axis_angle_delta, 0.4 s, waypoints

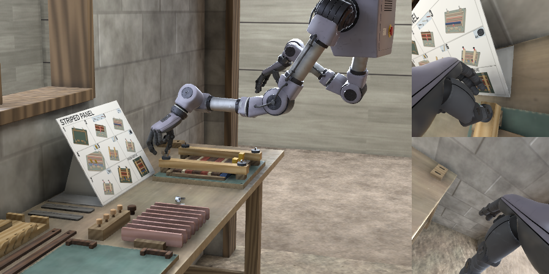R 480 -340 237, 0 0 -100, 100 0 0, 96, tips 15 -12 123, 26 105 124, 5 106 125, -16 106 122, -40 102 103. L 602 382 96, 1 0 -100, -69 -73 0, 30, tips 17 -28 123, 23 -73 125, 5 -73 125, -11 -40 66, -27 -38 59. Base. Camera -558 2257 597, 45 -87 -20, -89 -46 1

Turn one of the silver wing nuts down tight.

right position: -0.1 0.0 0.0; thumb: 0.0 0.0 0.0; index: 0.0 0.0 0.0; ring: 0.0 0.0 0.0
left position: -2.4 2.9 -0.3; rotation: 0.04 0.00 1.00 9.4; gripper: 4.0; thumb: -0.1 1.0 0.2; index: 0.0 0.0 0.0; middle: 0.0 0.0 0.0; ring: 0.0 0.0 -0.1; little: 0.0 0.0 0.0
base: 0.0 0.0 0.0
